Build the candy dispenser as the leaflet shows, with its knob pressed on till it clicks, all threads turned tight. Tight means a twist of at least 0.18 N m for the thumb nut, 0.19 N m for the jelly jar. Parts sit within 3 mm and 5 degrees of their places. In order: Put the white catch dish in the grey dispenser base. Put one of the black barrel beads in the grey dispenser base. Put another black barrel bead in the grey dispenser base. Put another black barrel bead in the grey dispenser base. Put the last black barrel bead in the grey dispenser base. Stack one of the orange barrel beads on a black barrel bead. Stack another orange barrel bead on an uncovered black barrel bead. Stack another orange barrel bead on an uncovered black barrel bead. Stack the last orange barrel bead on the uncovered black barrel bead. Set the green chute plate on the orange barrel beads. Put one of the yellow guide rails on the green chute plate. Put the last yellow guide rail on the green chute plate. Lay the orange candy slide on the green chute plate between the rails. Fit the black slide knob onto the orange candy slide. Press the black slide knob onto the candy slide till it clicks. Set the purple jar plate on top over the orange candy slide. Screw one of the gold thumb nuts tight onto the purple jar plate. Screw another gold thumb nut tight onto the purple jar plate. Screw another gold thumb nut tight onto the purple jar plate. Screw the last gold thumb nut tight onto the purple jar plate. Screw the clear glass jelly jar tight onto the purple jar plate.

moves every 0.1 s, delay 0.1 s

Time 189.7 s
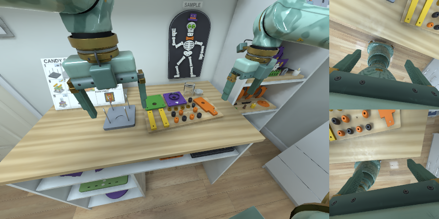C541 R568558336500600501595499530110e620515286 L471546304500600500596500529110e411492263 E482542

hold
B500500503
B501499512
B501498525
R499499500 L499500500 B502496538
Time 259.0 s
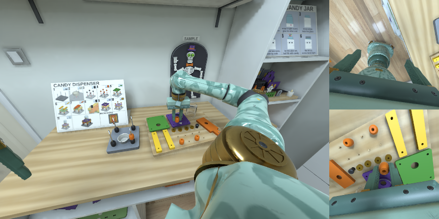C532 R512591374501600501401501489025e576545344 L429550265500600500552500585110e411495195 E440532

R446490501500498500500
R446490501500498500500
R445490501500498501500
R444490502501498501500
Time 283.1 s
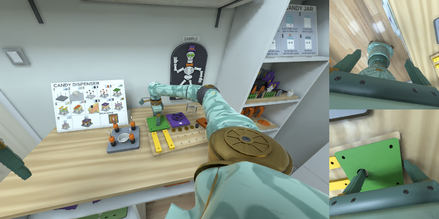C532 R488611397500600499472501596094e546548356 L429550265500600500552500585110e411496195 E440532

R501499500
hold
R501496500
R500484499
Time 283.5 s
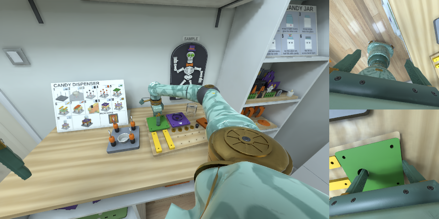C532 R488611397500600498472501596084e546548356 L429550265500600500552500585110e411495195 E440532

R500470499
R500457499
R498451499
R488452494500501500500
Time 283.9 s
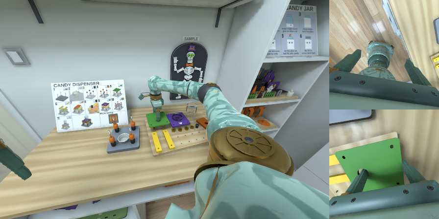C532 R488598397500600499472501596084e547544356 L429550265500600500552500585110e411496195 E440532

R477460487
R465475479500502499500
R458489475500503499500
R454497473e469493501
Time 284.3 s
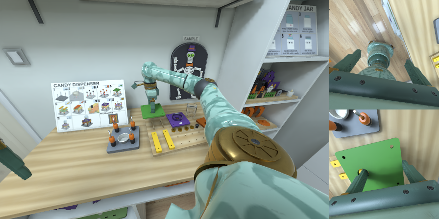C532 R477584391500600499475501597084e537540357 L429550265500600500552500585110e411496195 E440532

R454499473500502500500
R453498473500503500500
R454499473500503500500
R454499473500503500500
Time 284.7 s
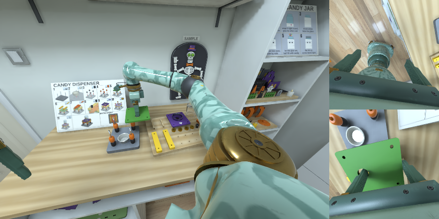C532 R458584381501600499479501598084e522538356 L429549265500600500552500585110e412495195 E440532

R456499474501503500500
R463498478
R473499484500501501500
R486499491
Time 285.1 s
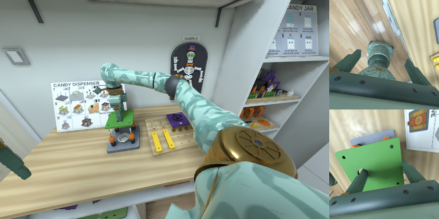C532 R441583371501600500482500598084e509537353 L429550265500600500552500585110e412495195 E440532

hold
hold
R501499500
R502499500
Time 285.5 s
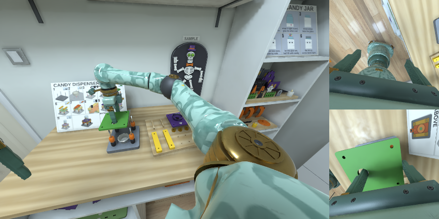C532 R438583370500600500482500598084e508537353 L429550265500600500552500585110e411495195 E440532

R510501501
R518503503
R515507502499499501500
R507509501
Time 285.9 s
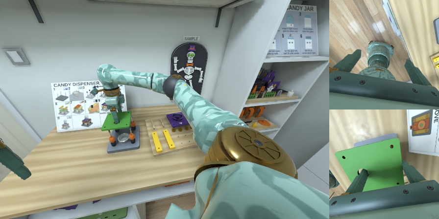C532 R443585371500600500482500598084e513538355 L429550265500600500552500585110e411495195 E440532

R501509500500500500500
R500507500
R500504499
hold
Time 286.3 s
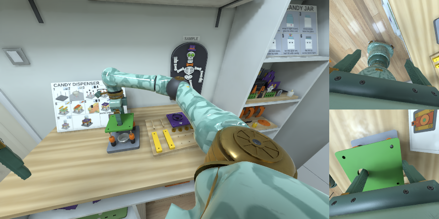C532 R443588371500600499482500598084e514540355 L429550265500600500552500585110e412495195 E440532

hold
hold
R501506500
R501514500
R501518500
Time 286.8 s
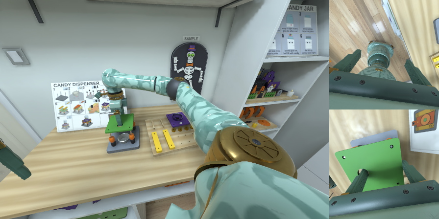C532 R443590371500600499482500598084e514541355 L429550265500600500552500585110e411495195 E440532

R500517500
R501515499
R501511499
R501506500
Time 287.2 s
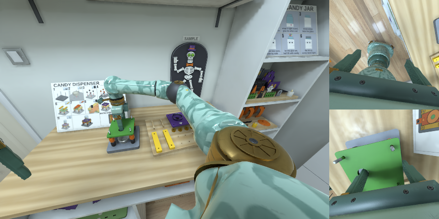C532 R444598371500600500482500598084e514544355 L429550265500600500552500585110e411495195 E440532

R500502500500500500510
hold
hold
hold
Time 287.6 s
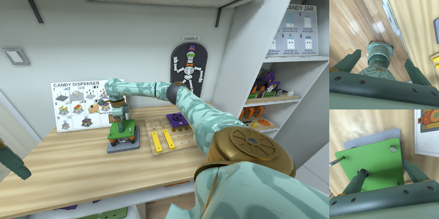C532 R443599371500600499482500598094e514544355 L429550265500600500552500585110e411495195 E440532

R500497499
R500484500
R501470500500500500460
R506459502500503500460
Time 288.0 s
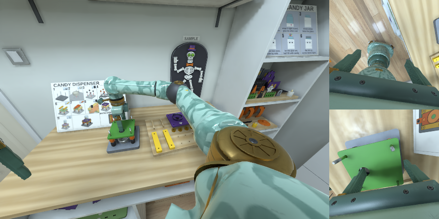C532 R443593371500600499482500598083e514542355 L429550265500600500552500585110e412495195 E440532

R512458505500507500460
R519474510500513500482
R525493512500517500500
R529505513500519499500
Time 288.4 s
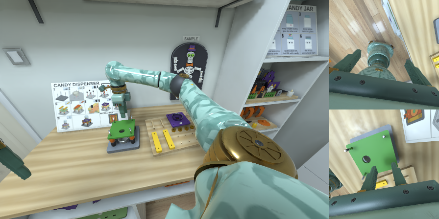C532 R450582374499600500498500600036e520537356 L429550265500600500552500585110e411495195 E440532

R529506512500519499500
R527507509500519499500
R526507506500519500500
R525507502500518500500
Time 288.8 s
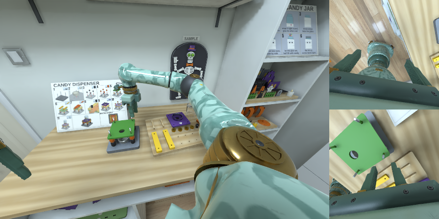C532 R463586378499600500529500596036e530538357 L429550265500600500552500585110e411495195 E440532

R524507499500518500500
R523507496500519499500
R522507494499519499500
R521507493499518499500
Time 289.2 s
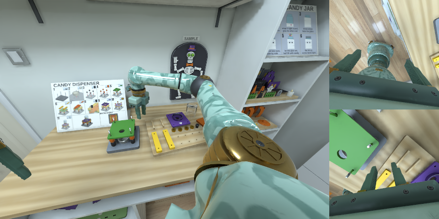C532 R472589377500600500553500585036e540539357 L429550265500600500552500585110e411495195 E440532

R521508492500518500500
R520507490500518500500
R520507487500519499500
R519507483499519499500
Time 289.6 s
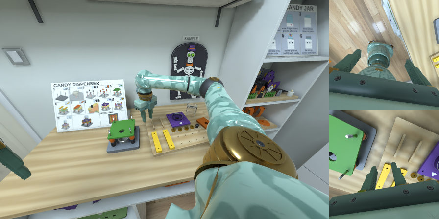C532 R479592373500600501572500570036e549540355 L429550265500600500552500585110e411495195 E440532

R518508480499519500500
R516507477499519500500
R516507474500519499500
R515507472500518499500
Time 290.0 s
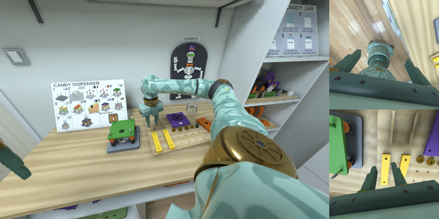C532 R486595364500600500588500548036e557542353 L429550265500600500552500585110e411495195 E440532

R514508473499517499500
R511513479499514500500
R507516486499509500500
R503512493500504500500
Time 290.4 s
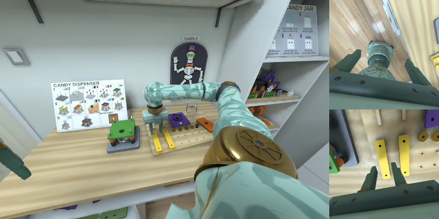C532 R491601355500600500596500529036e562543351 L429550265500600500552500585110e411495195 E440532

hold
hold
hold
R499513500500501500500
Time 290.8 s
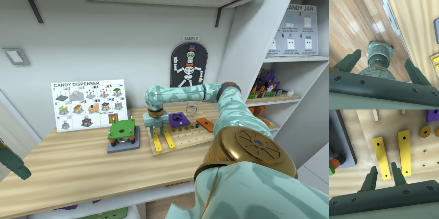C532 R491601354500600500596500529036e562543351 L429550265500600500552500585110e411495195 E440532

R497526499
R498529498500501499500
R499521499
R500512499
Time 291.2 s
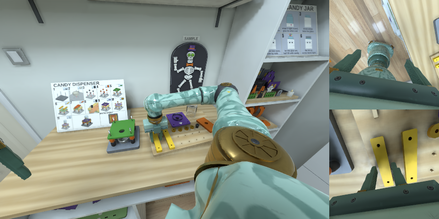C532 R490612354501600500596499527036e560545352 L429550265500600500552500585110e412495195 E440532

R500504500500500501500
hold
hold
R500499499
